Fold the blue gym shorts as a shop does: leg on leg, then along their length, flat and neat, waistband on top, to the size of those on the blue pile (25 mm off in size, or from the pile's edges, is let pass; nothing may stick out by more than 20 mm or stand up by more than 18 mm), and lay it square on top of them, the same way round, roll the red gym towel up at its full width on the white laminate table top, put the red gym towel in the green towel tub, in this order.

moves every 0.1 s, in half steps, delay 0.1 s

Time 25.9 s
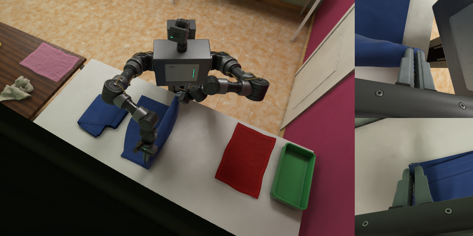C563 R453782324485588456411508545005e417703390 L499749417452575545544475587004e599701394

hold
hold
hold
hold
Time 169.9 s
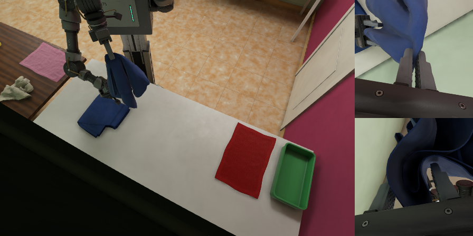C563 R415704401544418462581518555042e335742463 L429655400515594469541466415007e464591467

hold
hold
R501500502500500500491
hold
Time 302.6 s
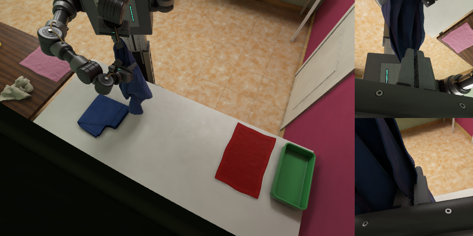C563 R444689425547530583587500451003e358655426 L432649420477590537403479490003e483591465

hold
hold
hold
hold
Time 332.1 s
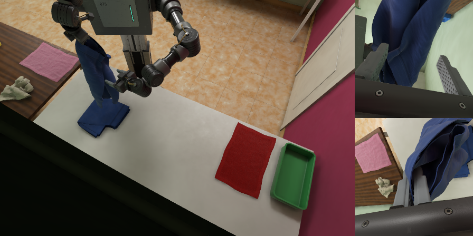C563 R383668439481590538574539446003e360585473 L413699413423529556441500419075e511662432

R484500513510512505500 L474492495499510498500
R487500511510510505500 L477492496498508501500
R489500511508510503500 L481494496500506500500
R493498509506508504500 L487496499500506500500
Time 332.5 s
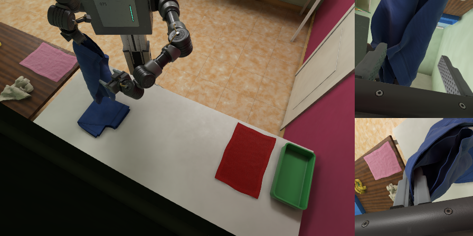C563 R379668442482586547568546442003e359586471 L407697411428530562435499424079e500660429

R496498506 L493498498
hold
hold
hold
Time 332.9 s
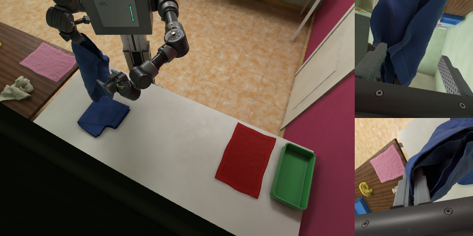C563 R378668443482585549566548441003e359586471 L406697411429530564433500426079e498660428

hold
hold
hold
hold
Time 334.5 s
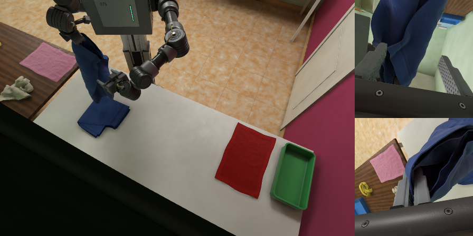C563 R378668443482585549566548441003e359586471 L406697411429530564433500426079e498660428

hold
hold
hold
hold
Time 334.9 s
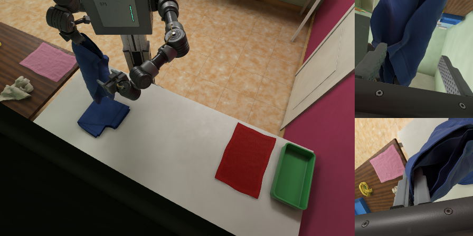C563 R378668443482585549566548441003e359586471 L406697411429530564433500426079e498660428

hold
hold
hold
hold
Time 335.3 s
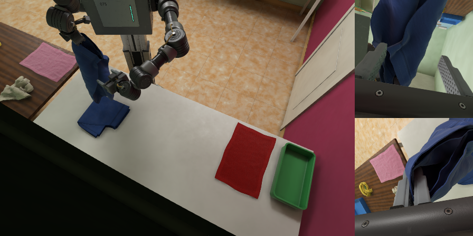C563 R378668443482585549566548441003e359586471 L406697411429530564433500426079e498660428

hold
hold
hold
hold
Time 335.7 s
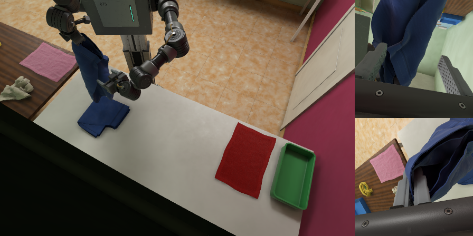C563 R378668443482585549566548441003e359586471 L406697411429530564433500426079e498660428

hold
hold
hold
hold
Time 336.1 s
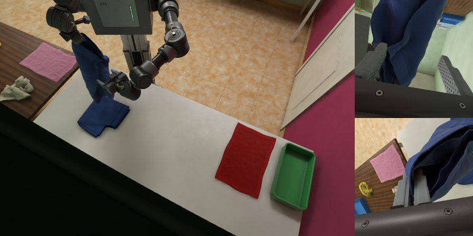C563 R378668443482585549566548441003e359586471 L406697411429530564433500426079e498660428

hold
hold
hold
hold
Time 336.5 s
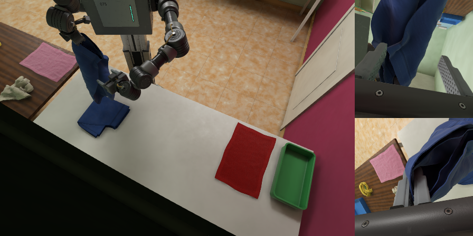C563 R378668443482585549566548441003e359586471 L406697411429530564433500426079e498660428

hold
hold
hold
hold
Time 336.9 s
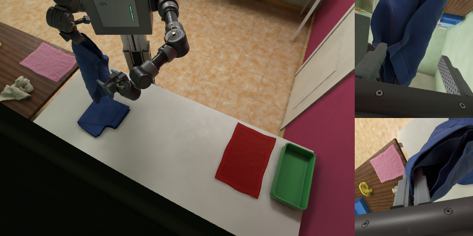C563 R378668443482585549566548441003e359586471 L406697411429530564433500426079e498660428

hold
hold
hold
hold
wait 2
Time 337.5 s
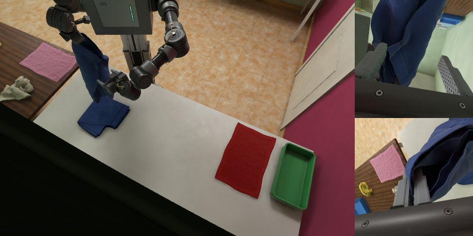C563 R378668443482585549566548441003e359586471 L406697411429530564433500426079e498660428

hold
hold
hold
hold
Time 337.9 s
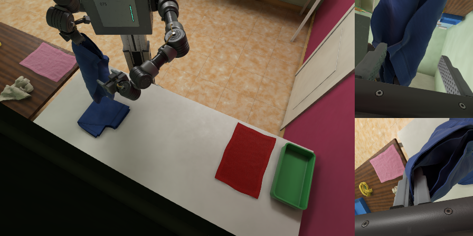C563 R378668443482585549566548441003e359586471 L406697411429530564433500426079e498660428

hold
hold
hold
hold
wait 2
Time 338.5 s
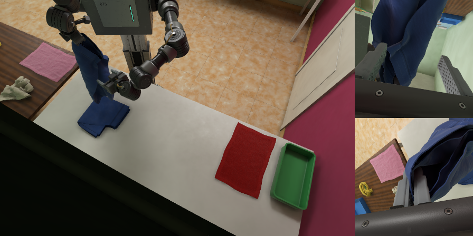C563 R378668443482585549566548441003e359586471 L406697411429530564433500426079e498660428

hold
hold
L513492512499492498506
L528482521499486496511
L536478527499482496500
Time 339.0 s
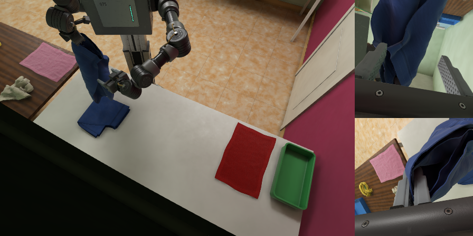C563 R378668442482585549566548442003e359586471 L408695413426532560437500422083e505659430

L533478530497482499512
L527478530497482499500
L519480527499482498505
L512480525499482496500e553488527
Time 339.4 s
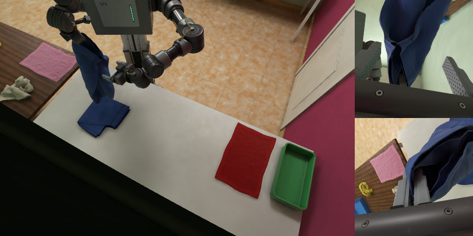C563 R379668443482585549566548441003e359586471 L414692418420533551446500416100e516658434

L506482528499482496500
L503482529499484498500
L499482530499488498500
L496482529499488498500
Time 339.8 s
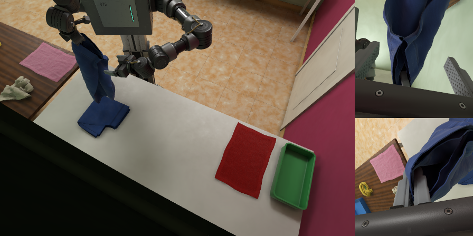C563 R378668443482585549566548441003e359586471 L415688424415536540458500409100e528656440

L494482528499488498500
L487484528499488498500
L483482528499488498500
L479484529499488498500
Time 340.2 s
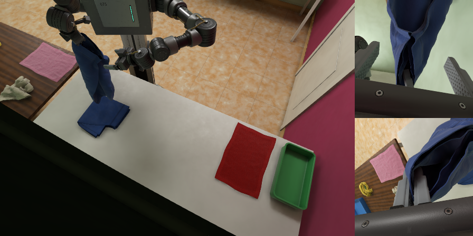C563 R378668443482585549566548441003e359586471 L413684430413537532466500406100e531655442

L480484527499490498500
L486490518500494500500
hold
hold
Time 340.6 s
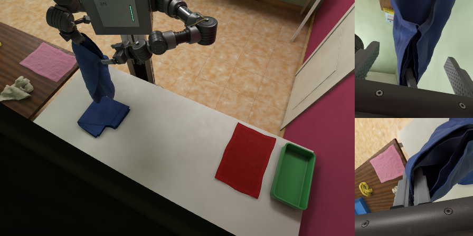C563 R378668443482585549566548441003e359586471 L410682434411538527471500404100e531654443

hold
hold
hold
hold
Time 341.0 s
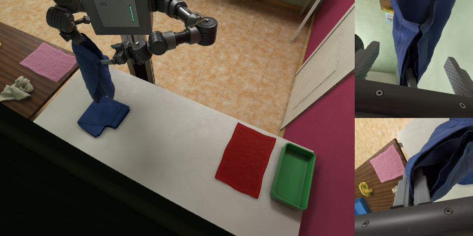C563 R378668443482585549566548441003e359586471 L410682434411537527471500404100e531655442

hold
hold
hold
hold
hold
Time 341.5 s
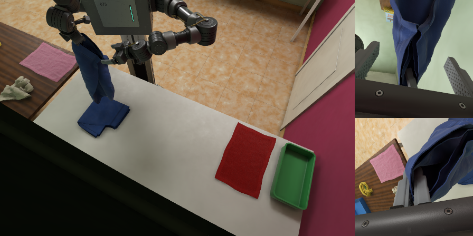C563 R378668443482585549566548441003e359586471 L410682434411537527471500404100e531655442

hold
hold
hold
hold
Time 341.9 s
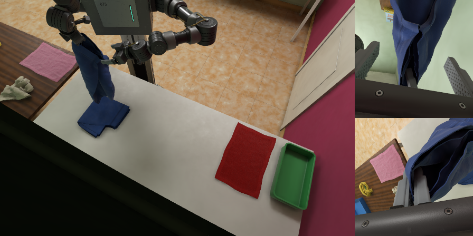C563 R378668443482585549566548441003e359586471 L410682434411537527471500404100e531655442

hold
hold
hold
hold
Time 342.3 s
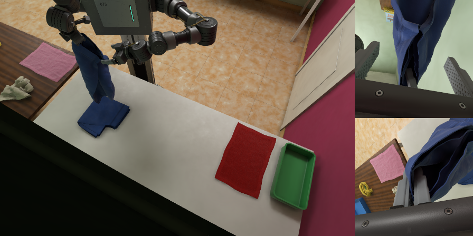C563 R378668443482585549566548441003e359586471 L410682434411537527471500404100e531655442

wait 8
L491504504
L481510507
L474514510
L469516510
L465518509e472504483
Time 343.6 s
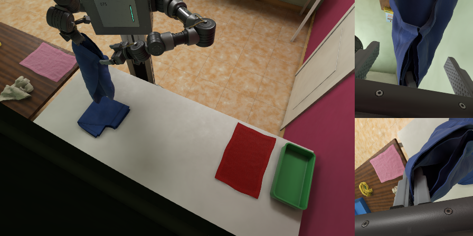C563 R378668443482585549566548441003e359586471 L406684435411537527471500404100e528656440

L464520512e472502483
L464520512
L464520512
L463520510
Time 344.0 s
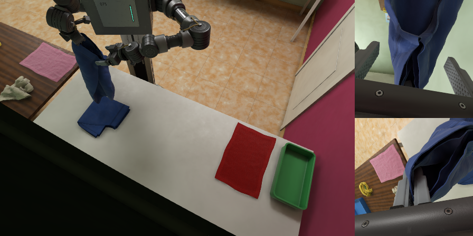C563 R378668443482585549566548441003e359586471 L398688437411537528470500405100e521657436

L468518510
L471514509
L478512509
L487508505
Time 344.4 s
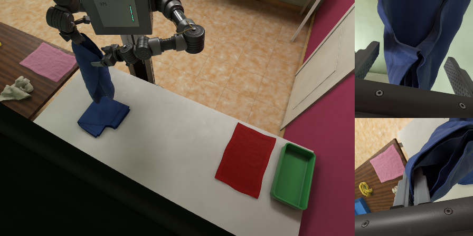C563 R378668443482585549566548441003e359586471 L393692439411537528470500404100e517659434

hold
hold
L503498501498500501488
hold
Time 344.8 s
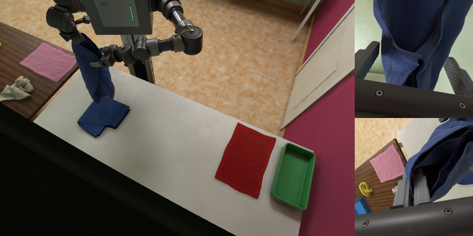C563 R378668443482585549566548441003e359586471 L391693439411537527471500404100e515660433

hold
L498500501
L498500501500500500488
hold
